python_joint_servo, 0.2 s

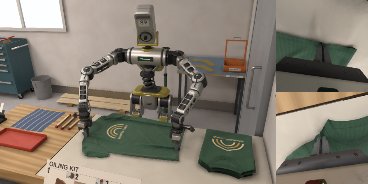R joints 74 35 -108 58 -87 60 -68, 529 -299 815, 0 -1 -100, -100 -3 0, 6. L joints 74 40 -108 64 -89 59 118, 513 308 815, 1 0 -100, 100 4 1, 4. Torso joints 487. Base. Camera 1728 499 1729, -86 -30 -40, -31 95 -4
right.servo_j([1.291, 0.618, -1.880, 1.009, -1.526, 1.053, -1.184])
right.gripper.move(0.006)
left.servo_j([1.297, 0.692, -1.891, 1.112, -1.550, 1.030, 2.057])
left.gripper.move(0.004)
torso.move(0.487)
base.move(0.000, 0.000, 0.000)

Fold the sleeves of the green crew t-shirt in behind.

right.servo_j([1.286, 0.616, -1.881, 1.004, -1.526, 1.051, -1.187])
right.gripper.move(0.007)
left.servo_j([1.288, 0.687, -1.892, 1.101, -1.547, 1.027, 2.050])
left.gripper.move(0.000)
